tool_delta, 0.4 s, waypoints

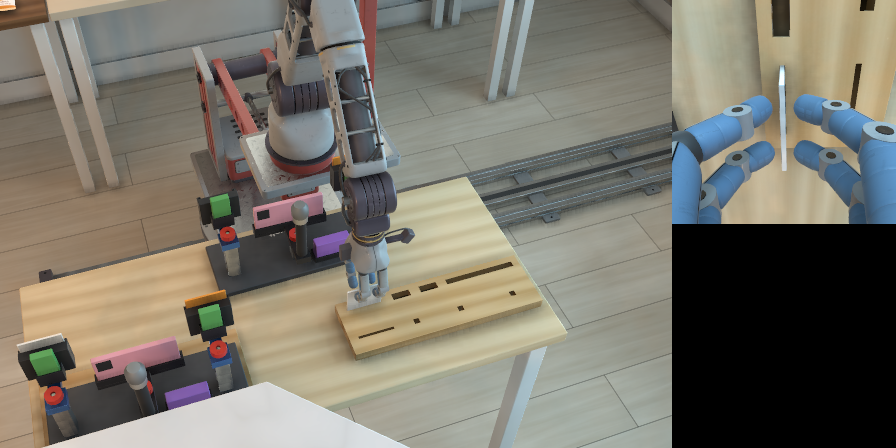R 56 1227 953, -1 100 -1, 33 0 -95, 14, tips 18 -15 146, 18 15 146, -18 15 146, -18 -15 146. Base. Camera 1311, 0 74 67, 100 0 0

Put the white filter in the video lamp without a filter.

R500500502500500500492t500505500i500496500m500496500r500504500 B500500500
